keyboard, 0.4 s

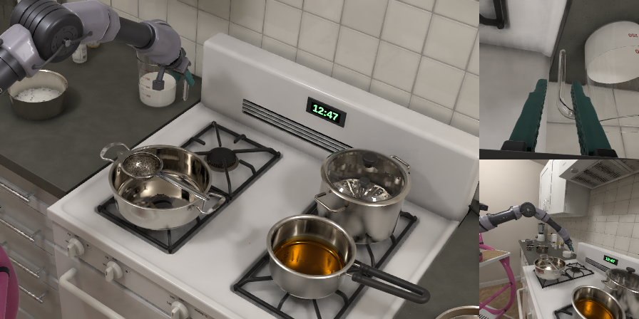R -72 1093 1730, 23 79 57, -90 -5 44, 31. Camera 1203, 4 62 79, 100 -7 0

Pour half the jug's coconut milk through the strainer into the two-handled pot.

> d7 f24 w18
